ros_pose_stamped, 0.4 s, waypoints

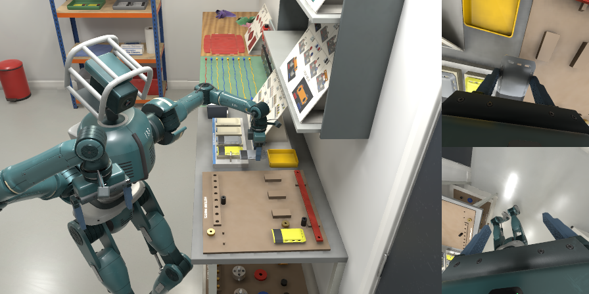R 349 -305 402, 0 0 -100, -30 -95 0, 110. L 297 517 101, 1 0 -100, 62 -79 1, 65. Base. Camera 998 -727 1094, -48 67 -56, 81 59 1
right_pose: {position: {x: 0.3485, y: -0.3053, z: 0.4019}, orientation: {x: -0.989, y: 0.150, z: 0.000, w: 0.001}}
right_gripper: {position: 0.1100}
left_pose: {position: {x: 0.2967, y: 0.5173, z: 0.1015}, orientation: {x: 0.945, y: 0.326, z: 0.003, w: 0.002}}
left_gripper: {position: 0.0650}
base: {forward: 0.0000, left: 0.0000, turn_left: 0.000}

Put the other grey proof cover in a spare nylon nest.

right_pose: {position: {x: 0.3486, y: -0.3053, z: 0.4019}, orientation: {x: -0.989, y: 0.150, z: -0.001, w: 0.001}}
left_pose: {position: {x: 0.1733, y: 0.5996, z: 0.1142}, orientation: {x: 0.945, y: 0.326, z: 0.001, w: -0.001}}
left_gripper: {position: 0.0555}
base: {forward: -0.0003, left: -0.0001, turn_left: 0.000}
